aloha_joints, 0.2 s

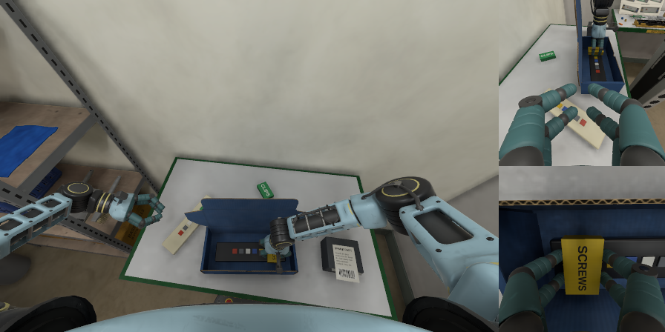R joints 59 23 -124 93 50 -51 4, 297 -93 42, 0 0 -100, 1 100 0, 44, tips 19 -29 131, 19 31 131, -19 31 131, -19 -30 131. L joints 16 70 -48 79 139 -70 -27, 374 306 219, 0 -85 -53, -100 0 0, 14, tips 19 15 130, 19 -15 129, -19 -13 129, -19 15 129. Torso joints 925. Base. Head 0 53. Camera 127 2 817, 60 0 -80, 0 -100 0
[0.279, 1.217, -0.842, 1.373, 2.419, -1.214, -0.478, 0.12, 0.019, 0.015, 0.130, 0.019, -0.015, 0.129, -0.019, -0.013, 0.129, -0.019, 0.015, 0.129, 1.038, 0.399, -2.169, 1.618, 0.874, -0.894, 0.072, 0.39, 0.019, -0.029, 0.131, 0.019, 0.031, 0.131, -0.019, 0.031, 0.131, -0.019, -0.030, 0.131, 0.925, 0.000, 0.000, 0.000, 0.001, 0.929]

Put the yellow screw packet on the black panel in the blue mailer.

[0.279, 1.217, -0.842, 1.373, 2.419, -1.214, -0.478, 0.17, 0.019, 0.017, 0.131, 0.019, -0.018, 0.131, -0.019, -0.018, 0.131, -0.019, 0.017, 0.131, 1.039, 0.400, -2.169, 1.622, 0.873, -0.896, 0.073, 0.27, 0.019, -0.028, 0.131, 0.019, 0.032, 0.131, -0.019, 0.032, 0.131, -0.019, -0.029, 0.131, 0.925, 0.000, 0.000, 0.000, 0.003, 0.927]
